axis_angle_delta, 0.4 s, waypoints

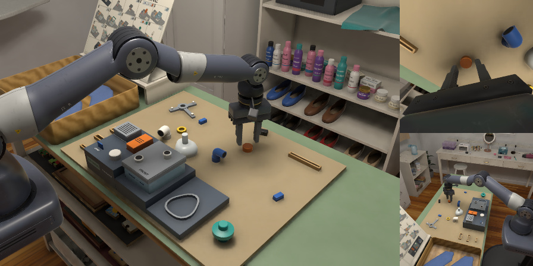R 696 -205 50, 0 0 -100, -88 48 0, 43. Base. Camera -69 -800 716, 58 60 -56, 71 -70 -2

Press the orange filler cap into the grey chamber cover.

position: 0.0 0.0 -2.2; rotation: 0.01 0.12 -0.99 0.5
base: 0.0 0.0 0.0
